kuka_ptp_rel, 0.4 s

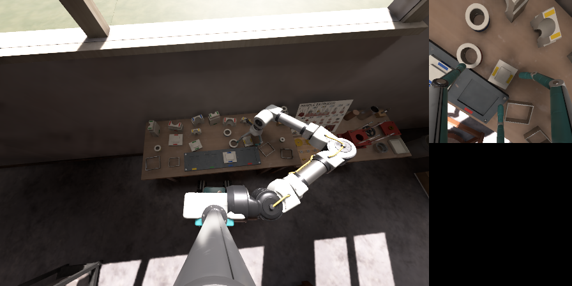R joints 100 62 -114 107 -90 74 -59, 453 -265 84, 0 1 -100, 23 -97 -1, 126, tips 0 -97 199, 48 28 199, -48 28 199. Torso joints 405. Base. Camera 44 -9 1064, 36 1 -93, 1 -100 -1

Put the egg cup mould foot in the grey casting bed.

PTP_REL {A1 -2.27, A2 -0.71, A3 -0.32, A4 -2.46, A5 -1.14, A6 -1.95, A7 -1.85}
GRIP(126.6)
